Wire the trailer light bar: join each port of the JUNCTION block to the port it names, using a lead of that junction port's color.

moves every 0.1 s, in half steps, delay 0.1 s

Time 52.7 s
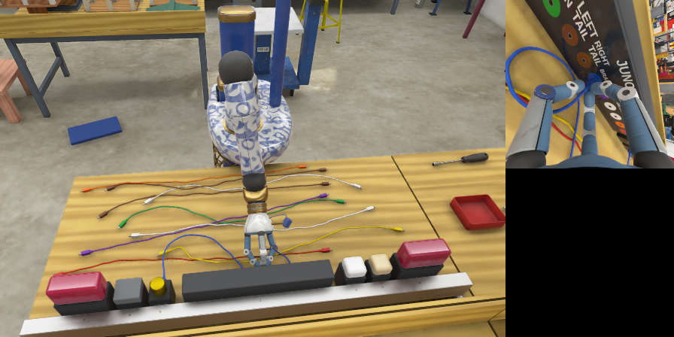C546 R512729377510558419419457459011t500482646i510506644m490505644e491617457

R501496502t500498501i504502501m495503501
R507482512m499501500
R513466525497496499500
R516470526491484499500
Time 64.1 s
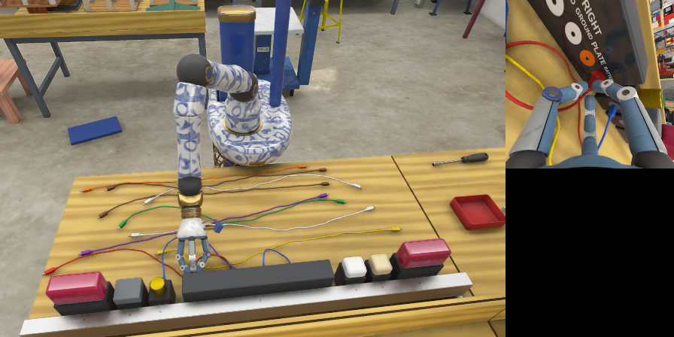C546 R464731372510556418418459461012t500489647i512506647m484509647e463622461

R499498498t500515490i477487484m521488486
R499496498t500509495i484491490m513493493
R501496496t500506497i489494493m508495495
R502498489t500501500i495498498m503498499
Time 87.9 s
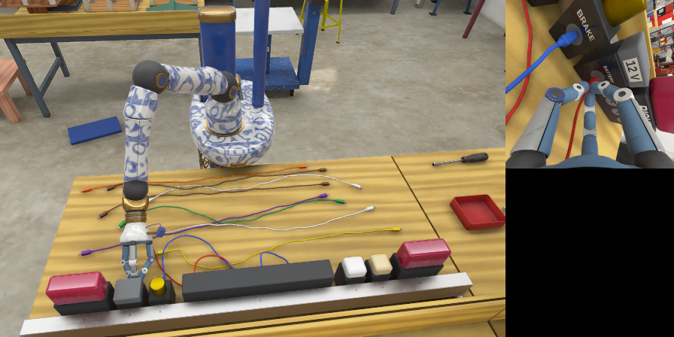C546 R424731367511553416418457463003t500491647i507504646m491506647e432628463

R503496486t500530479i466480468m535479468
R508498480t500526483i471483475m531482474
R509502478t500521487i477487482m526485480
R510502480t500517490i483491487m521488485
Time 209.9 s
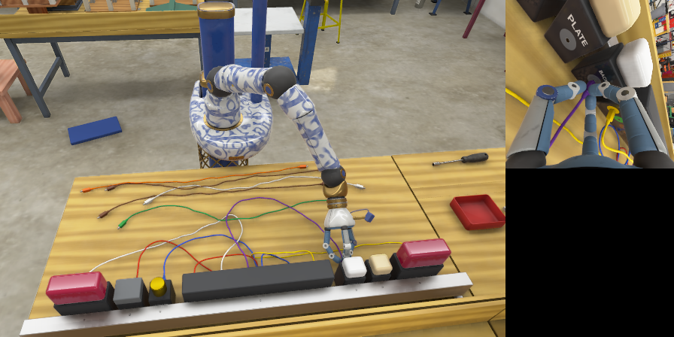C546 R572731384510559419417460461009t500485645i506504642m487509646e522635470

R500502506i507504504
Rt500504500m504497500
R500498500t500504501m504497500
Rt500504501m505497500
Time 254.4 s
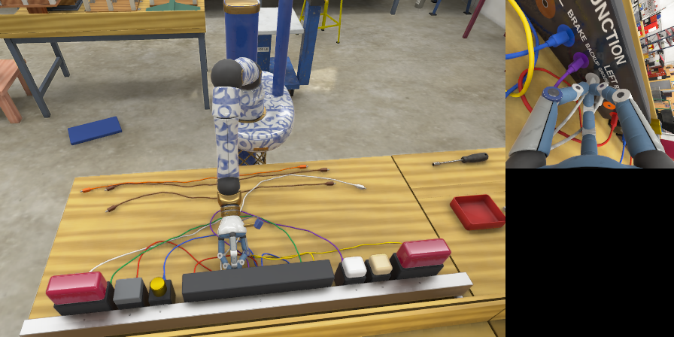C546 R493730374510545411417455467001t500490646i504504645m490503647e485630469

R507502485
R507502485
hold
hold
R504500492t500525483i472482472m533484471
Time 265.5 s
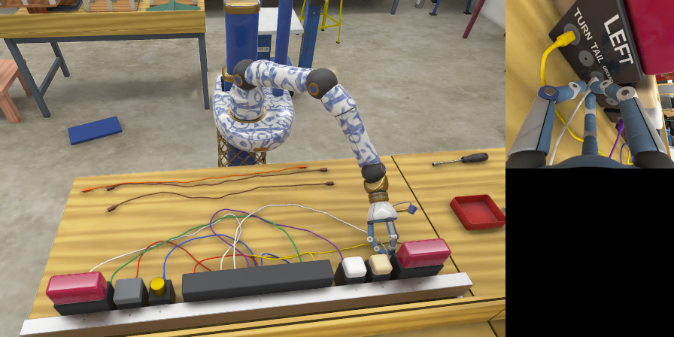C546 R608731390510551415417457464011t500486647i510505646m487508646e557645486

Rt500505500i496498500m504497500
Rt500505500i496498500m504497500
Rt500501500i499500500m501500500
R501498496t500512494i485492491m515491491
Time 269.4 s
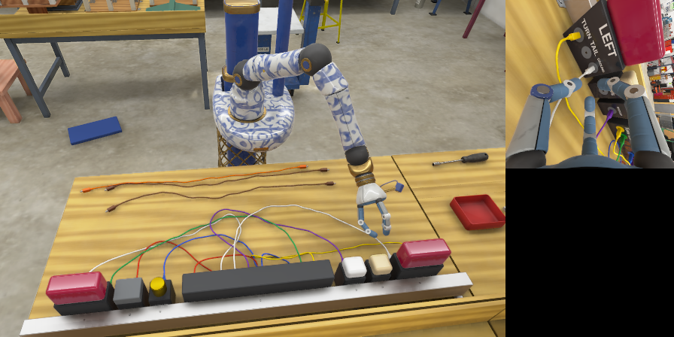C546 R602722403527552419427456448028t500477647i519511646m481511647e548626490

R461502567501462504500
R463502567501462502500
R463502567503462501500
R460502566503460501500
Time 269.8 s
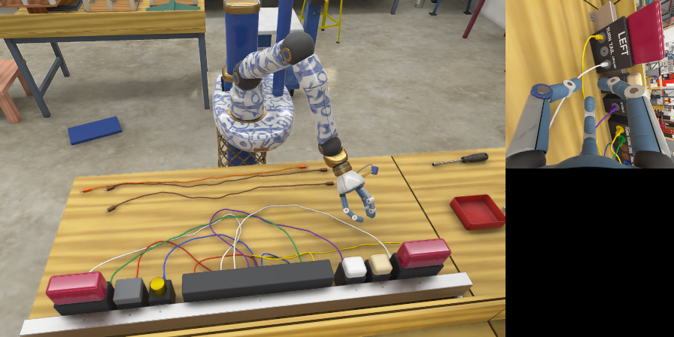C546 R595722419548553430445456429028t500478647i519511646m481511647e533616487

R462502565503460501500
R462502565501460502500
R459504564501460504500
R455504563503460503500
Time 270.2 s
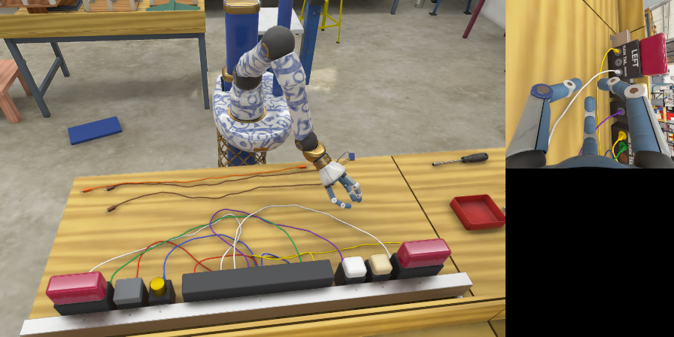C546 R587722434565554447468456416028t500478647i519511646m481511647e519612484

R452502560503460501500e435492496
R450504556501462502500e437496497
R448504555501462502500e437498495
R444504550503460501500e439498497
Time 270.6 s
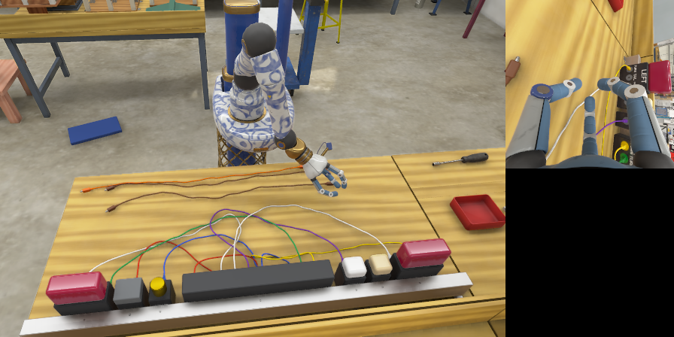C546 R577722448577556468494457410028t500478647i519511646m481511647e505610484

R442506546503460503500
R445514548501460504500
R454524549501462502500
R481538535503470501500
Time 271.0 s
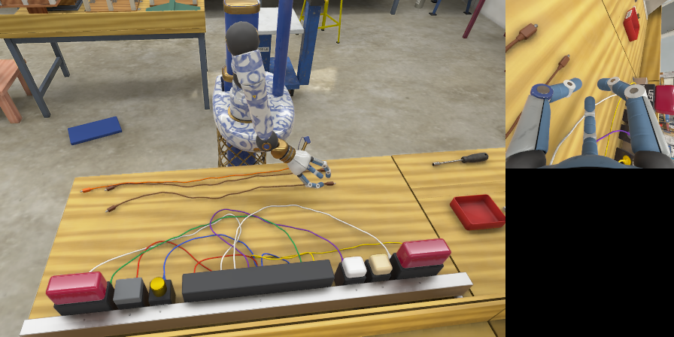C546 R566723461582557492521458412028t500478647i519511646m481511647e494610483

R507544519503478501500
R512530509
hold
hold
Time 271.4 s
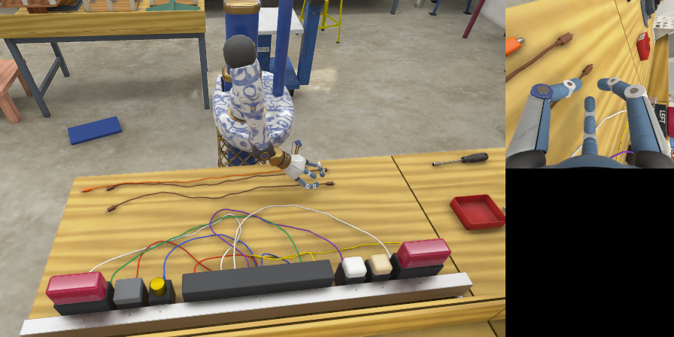C546 R564731467582557506535459416028t500478647i519511646m481511647e493616477

hold
hold
R523506504
R545514511
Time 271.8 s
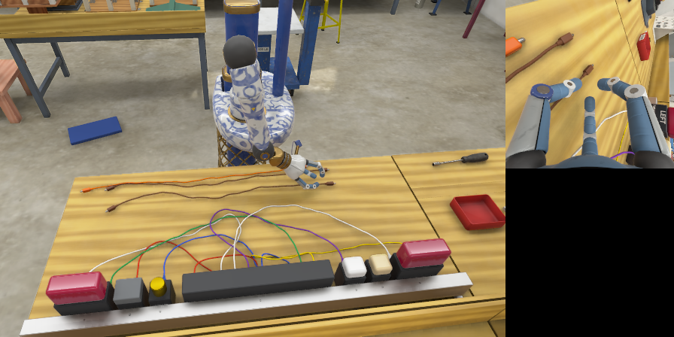C546 R565731467582557506535459416028t500478647i519511646m481511647e493616477

R555520512500498500500
R553522511t500503500i498498500m503498500
R537522508t500508500i493496500m508495500
R519522506t500508500i494496500m506496500
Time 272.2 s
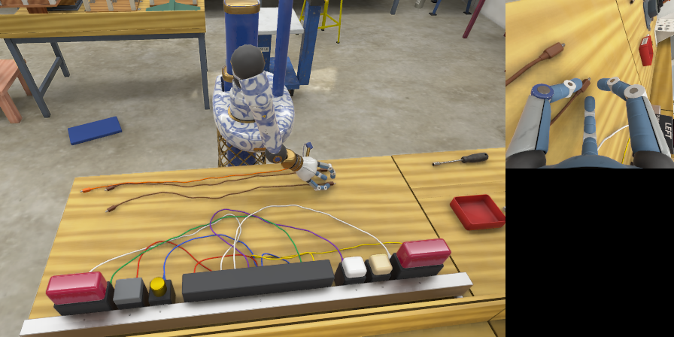C546 R576736469581558507536460416026t500479647i518511646m482511647e499621473

R507518502t500504499i495497498m506497498
R502514499t500507497i491495496m509495495
R500514500i492495496
R499516498m506494497
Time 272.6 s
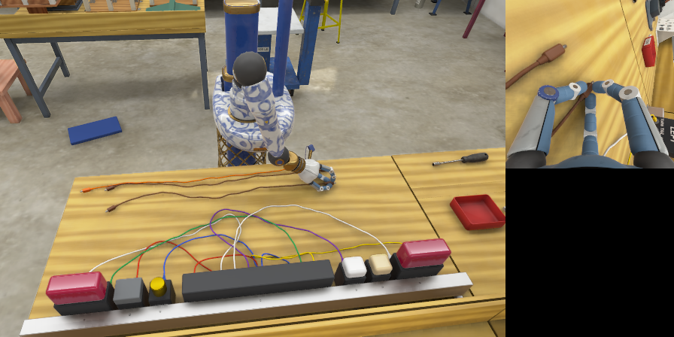C546 R578739470582557507536459416009t500488645i510506644m489509646e501625471

R501514496t500501500m505492497
R500514494t500501500m505492496
hold
R500510494
R500498494
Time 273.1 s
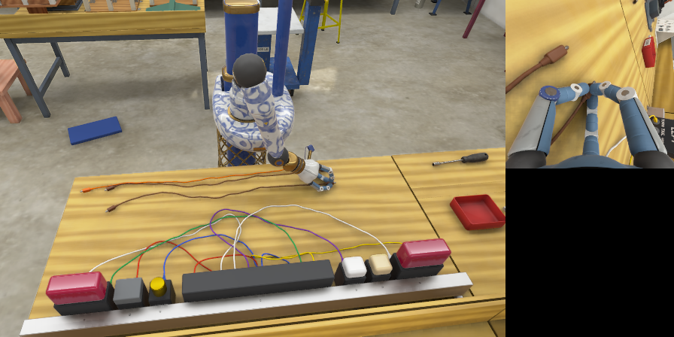C546 R578739471582557508536459416006t500490643i507504643m490511645e501626470

R500480494
R501460497
R500450500t500502499i502501501m502496499
R498468501t500501499i504502502m500497500
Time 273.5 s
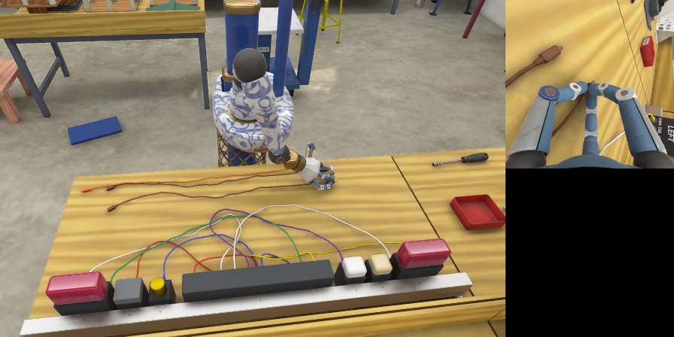C546 R578735470581558507536459416006t500487645i506503642m490509645e500622473

hold
hold
Rt500502500
R497498497t500503499i499500500m503497499
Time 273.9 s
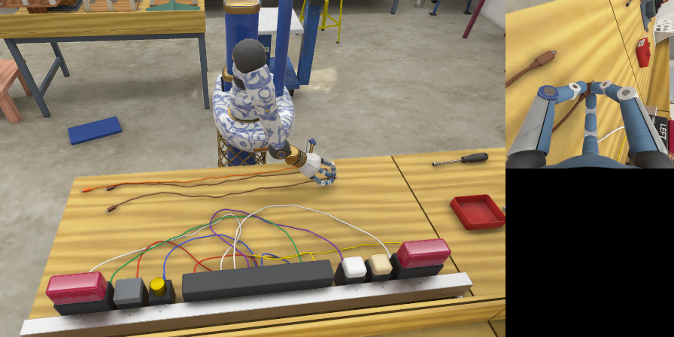C546 R578731470581558507536459416009t500486645i509505644m489509646e500618476

R484494478498502501500t500505498i498499499m505496498
R469492456498506501500i497499499
R455490442499518498500t500505498
R449488436499532496500t500505498i498499499
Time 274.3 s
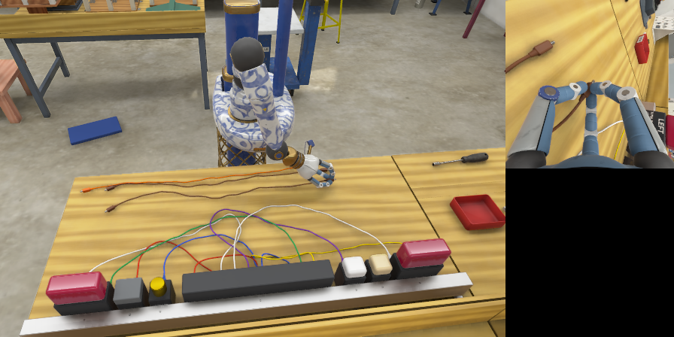C546 R574730465581558505534459416007t500487645i508504644m490509646e498617477

R448488434499538496500
R448488434497538499500m504495497
R448488434497538499500t500505498i499499500m505494497
R451488435497538497500
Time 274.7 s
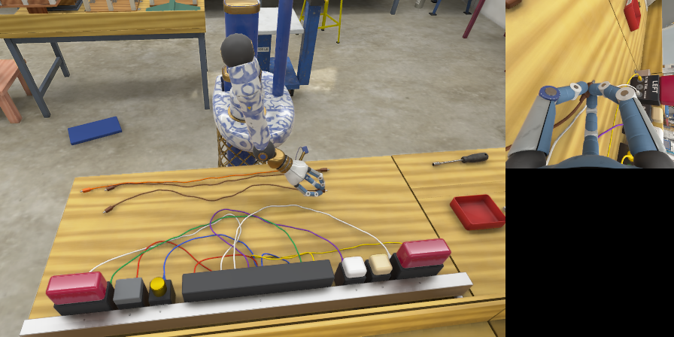C546 R563728449581556483511458410006t500488645i506504643m490510646e491615479

R450488433497538497500t500507497i497498499m506493496
R450488433499538496500t500508496i496498497m508492495
R450486433497540497500t500509495i495497496m510491494
R452486432497540499500t500510495i495496496m511490493
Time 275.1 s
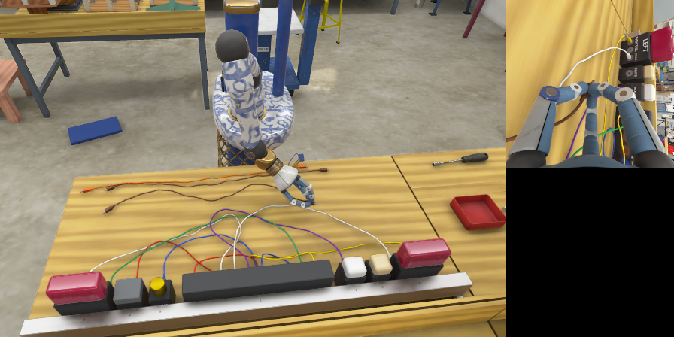C546 R552725434574554460484457411005t500489645i505503643m490510646e488614480

R453488434497538499500t500511494i494496496m513489492
R453488434497538497500i495496497
R453486434497538497500
R455486433497538499500
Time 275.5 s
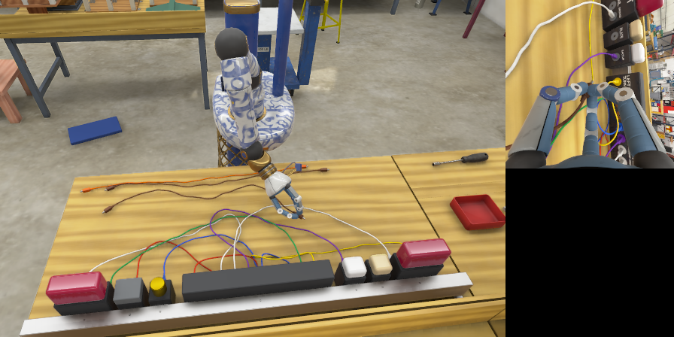C546 R541723418560553440459456420003t500489645i504502642m491510646e488613481

R456488431499540498500
R456490431499540496500
R460492430497538497500
R463496426497538499500t500511494i496497498
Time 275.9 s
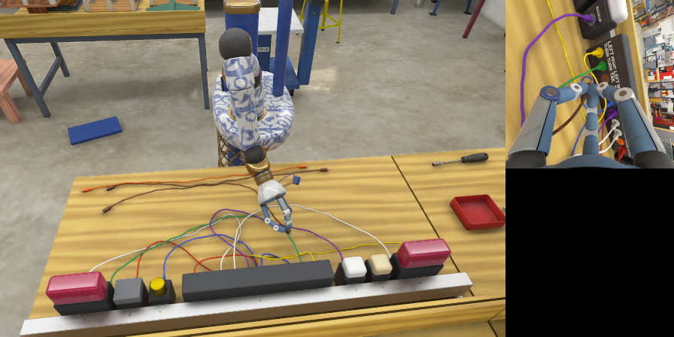C546 R530720403541551424437456436003t500489645i504502642m491510646e491613481

R469510426497540499500
R480526433497538497500
R490540450497528499500
R498548471500520500500
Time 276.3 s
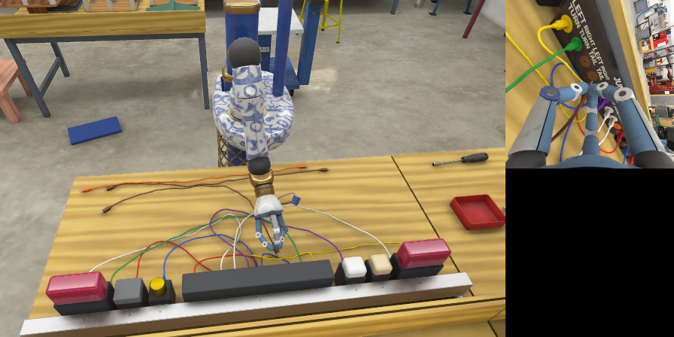C546 R522723386519549415421456457003t500489645i504502642m491510646e498619475

R502532489500510500500t500512493i497497497m512488491
R501512497
Rt500508496i502499501m507490495
hold
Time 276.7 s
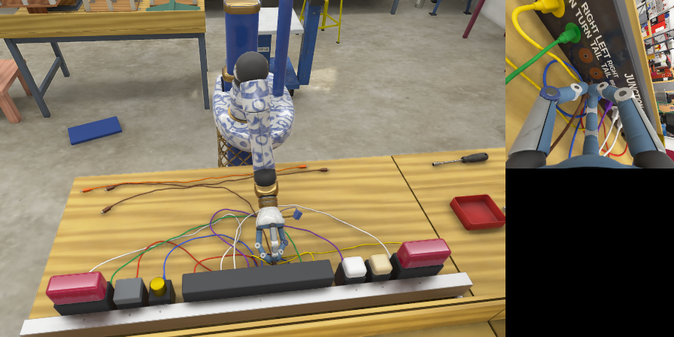C546 R521729383511549414417456465003t500489645i504502642m491510646e502625471

Ri502499501
hold
hold
R509502484502514499500
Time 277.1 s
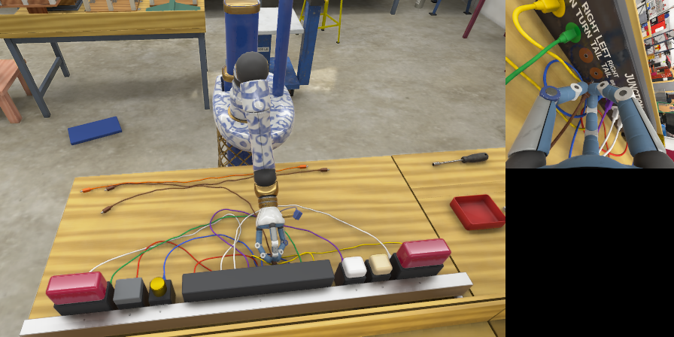C546 R521730383511549414417456465004t500489645i506502643m491510646e502625471

R514502469504526501500
R514502474503520501500t500509495i499500500m508489494
R505500485t500508496i493497496m512488492
R500498489t500507497i494498497m510489493
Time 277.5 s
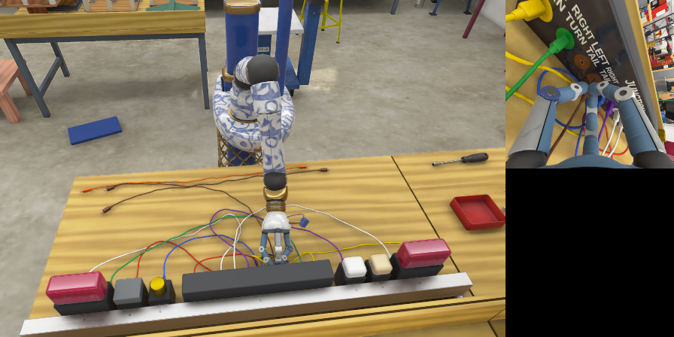C546 R523730378500551414414456474004t500489645i506502643m491510646e510627470

R502500489i496499498m509490494
R502500489i496499498
R500500489i496498497m510490493
R502502489t500509496i494498496m512489492
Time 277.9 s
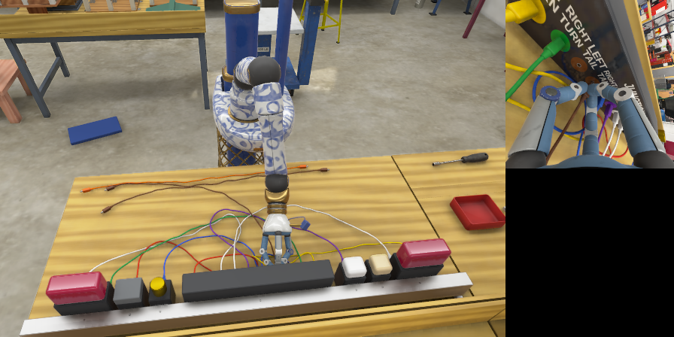C546 R523730376499551414414456475003t500488645i504501642m491510646e511628470

Rt500511495i493497496m514488491
Ri492496495
hold
hold
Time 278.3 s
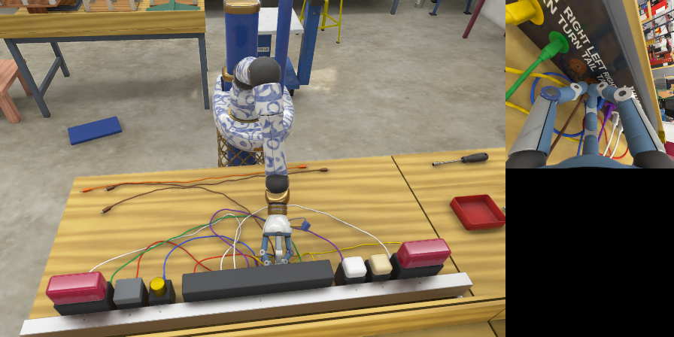C546 R523730375499551414414456475003t500488646i504501642m491509646e511628470

R501500497t500510495i494497496m512489492
R500500500t500503498i501501500m505493496
R500500500t500496501i509506504m496498500
Rt500494501i512508505m493500501
R500500500500494500500t500494501i511507504m493500501
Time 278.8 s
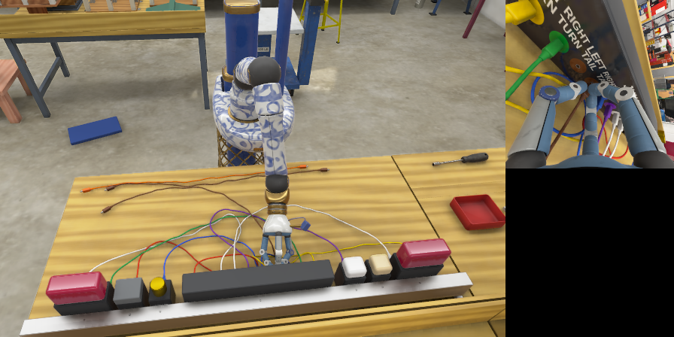C546 R523730376499551414414456475008t500486646i508504644m489509646e511628470

R499502503500486500500m494500501
R493506515500484500500m495500501
R489508528500484500500t500504500i497499500m500498500
R492504520t500506500i496498500m504498500
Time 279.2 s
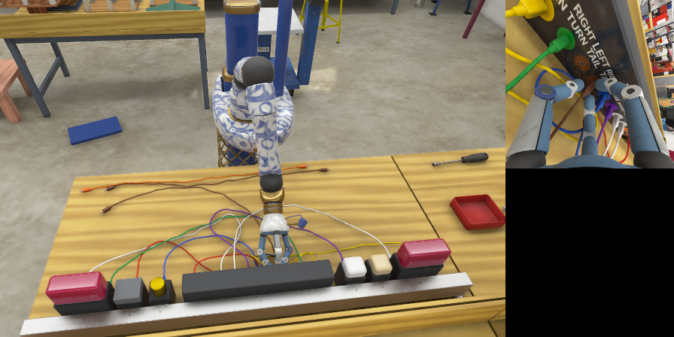C546 R523731378507551414416456467021t500481647i516509647m484509647e506627470

R496500506500496500500
Rt500506500i496497500m504498500
R500498500t500501500i496497500m504498500
Ri496497500m504498500
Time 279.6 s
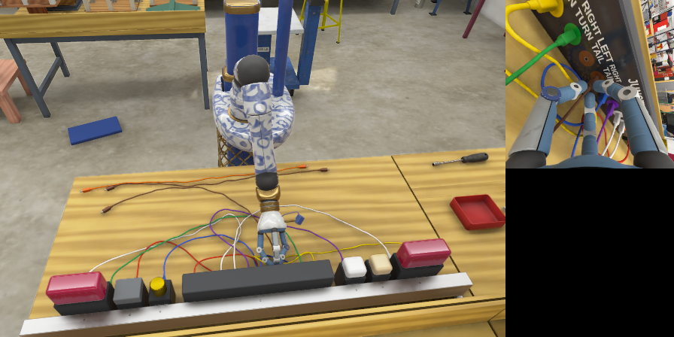C546 R522731380510551414418456464010t500488647i512507647m489506646e503627470

Ri495497500m504498500
R501498496i497499500m502498500
R500498494t500512494i487493491m513492492
R500498487t500521489i477488483m523487483
